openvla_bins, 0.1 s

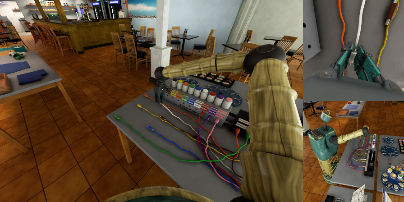R 60 -5 880, -1 78 62, -78 38 -49, 16. Base. Camera 1425, 0 -78 -62

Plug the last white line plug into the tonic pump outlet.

135 125 119 127 140 136 0 128 128 128
